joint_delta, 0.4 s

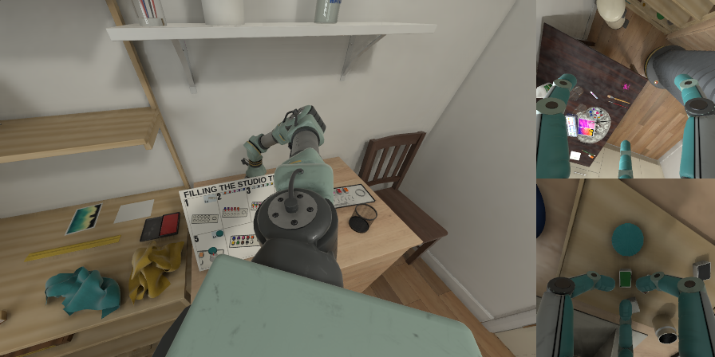R joints 77 89 -118 73 -92 60 -67, 271 -687 39, 0 1 -100, -87 -50 0, 32, tips 0 -24 133, 21 12 133, -21 12 133. L joints -11 141 10 101 -68 92 -103, 399 389 466, 0 0 -100, 0 -100 0, 142, tips 0 82 147, 71 -41 147, -71 -41 147. Torso joints 441. Base. Head -74 42. Camera 47 -82 683, 20 -71 -67, -96 -27 0

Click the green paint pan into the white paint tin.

R495495497494509490500499t500500500i500500500m500500500 L499500500499500500500500 B500500500
